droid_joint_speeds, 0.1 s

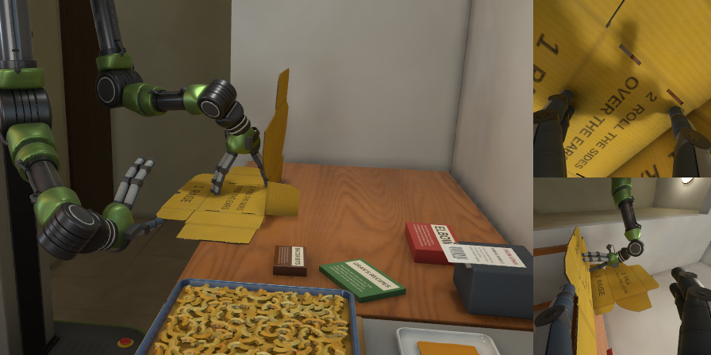R joints 51 -3 73 56 -110 -121, 359 -251 75, 31 90 31, -7 -31 95, 126, tips 0 -76 146, 12 74 146, -12 74 147. L joints -29 6 91 -35 -78 -117, 506 53 16, 0 -1 -100, 84 54 0, 126, tips 0 75 146, 12 -74 147, -12 -74 147. Torso joints 641. Base. Camera 690 -1322 419, -9 96 -26, 99 10 3

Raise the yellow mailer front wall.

[-0.16, -0.11, -0.11, 0.18, 0.23, -0.14, 0.00, 0.000, 0.000, 0.000, 0.000, 0.000, 0.000, 0.000, 0.000, 0.000, 0.00, 0.00, 0.01, 0.00, 0.00, 0.00, 0.00, 0.000, -0.009, 0.000, 0.000, 0.000, 0.000, 0.000, 0.000, 0.000, 0.000, 0.000, 0.000, 0.00]
